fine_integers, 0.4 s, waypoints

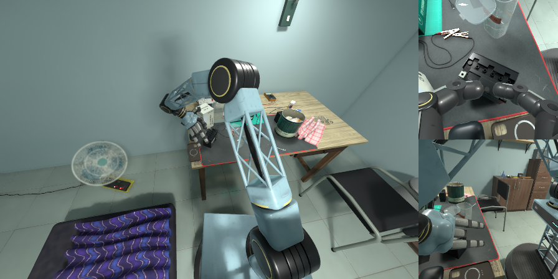R 666 251 862, -1 -71 -70, -100 0 2, 13, tips 0 -19 158, 30 122 159, 0 17 160, -30 123 159. Base. Head 2 48. Camera 19 206 1496, 67 2 -74, 3 -100 0
66610,25108,86234,17551,-17425,7197,1258,0,-1891,15819,3034,12198,15939,0,1697,16024,-3034,12265,15891,0,0,0,339,8392

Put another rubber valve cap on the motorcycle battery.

66547,25002,86384,20884,-20831,2169,1072,0,-1788,15816,3034,12458,15707,0,1646,15990,-3034,12498,15661,-15,0,6,353,8392
